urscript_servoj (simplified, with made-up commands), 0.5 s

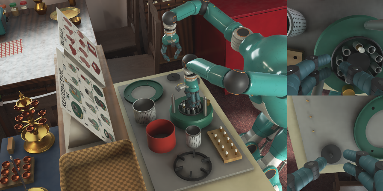R joints 115 104 -69 112 109 -98 41, 437 -377 200, 0 -1 -100, 100 -7 1, 25, tips 0 -22 146, 12 20 147, -12 20 147. L joints 141 43 -95 98 -66 78 -2, 461 -12 150, 0 0 -100, 14 -99 0, 12, tips 0 15 145, 12 -15 147, -12 -13 146. Torso joints 356. Base. Camera 929 1283 1245, -15 -79 -60, -96 26 -11
right: servoj([2.0003, 1.8128, -1.2003, 1.9585, 1.9007, -1.7051, 0.7195])
right: rq_move(204)
right: set_thumb([0.000, -0.022, 0.146])
right: set_index([0.012, 0.020, 0.147])
right: set_middle([-0.012, 0.020, 0.147])
left: servoj([2.4616, 0.7508, -1.6542, 1.7184, -1.1509, 1.3544, -0.0355])
left: rq_move(230)
left: set_thumb([0.000, 0.015, 0.145])
left: set_index([0.012, -0.015, 0.147])
left: set_middle([-0.012, -0.013, 0.146])
set_torso([0.356])
set_base([0.000, 0.000, 0.0000])

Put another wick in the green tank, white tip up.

right: servoj([2.0011, 1.8128, -1.1997, 1.9584, 1.9005, -1.7066, 0.7199])
left: servoj([2.3877, 1.0964, -1.7197, 2.1354, -1.2939, 1.2625, -0.1632])
left: rq_move(228)
left: set_middle([-0.012, -0.014, 0.146])
